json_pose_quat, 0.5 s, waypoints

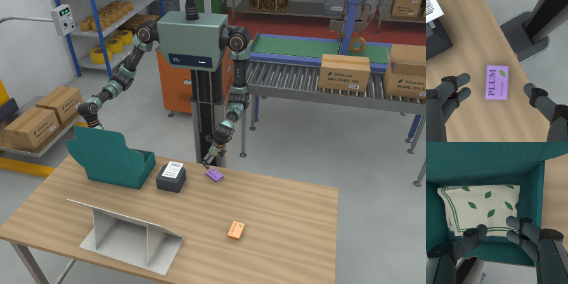R 475 -387 141, 11 20 -97, 0 -98 -21, 27, tips 0 -23 145, 12 21 147, -12 21 146. L 386 183 109, -17 -27 -95, -85 53 0, 78, tips 0 48 146, 12 -47 147, -12 -47 147. Base. Camera 1665 612 1297, -74 -25 -62, -29 96 -4
{"right": {"position": [0.475, -0.387, 0.141], "rotation": [0.103, -0.993, 0.003, -0.053], "gripper": 0.027, "thumb": [0.000, -0.023, 0.145], "index": [0.012, 0.021, 0.147], "middle": [-0.012, 0.021, 0.146]}, "left": {"position": [0.386, 0.183, 0.109], "rotation": [0.144, 0.480, -0.862, 0.079], "gripper": 0.078, "thumb": [0.000, 0.048, 0.146], "index": [0.012, -0.047, 0.147], "middle": [-0.012, -0.047, 0.147]}, "base": [0.000, 0.000, 0.000]}

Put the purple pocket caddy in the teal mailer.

{"right": {"gripper": 0.026, "thumb": [0.000, -0.022, 0.145], "index": [0.012, 0.022, 0.147], "middle": [-0.012, 0.021, 0.147]}, "left": {"position": [0.386, 0.186, 0.021], "thumb": [0.000, 0.048, 0.145]}}
